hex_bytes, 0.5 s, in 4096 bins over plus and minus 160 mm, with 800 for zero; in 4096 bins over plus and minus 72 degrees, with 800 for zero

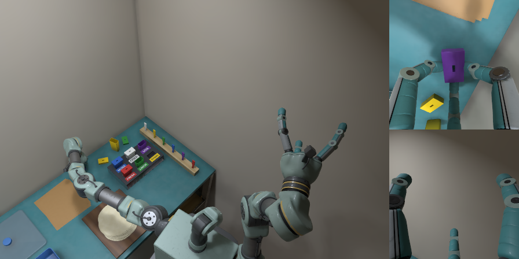R 322 552 483, 32 -18 93, 87 44 -22, 142, tips 0 -82 147, 71 41 147, -71 41 147. L -553 1497 929, -4 100 3, -100 -4 -5, 33, tips 0 25 146, 22 -14 146, -20 -11 146. Base. Camera 1533, 5 76 64, 100 -7 0

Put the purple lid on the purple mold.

8008008008008008000008008008008008008008008008006814AF43D7D07EB864DDD80080080081380D8087FA7EE802800800800
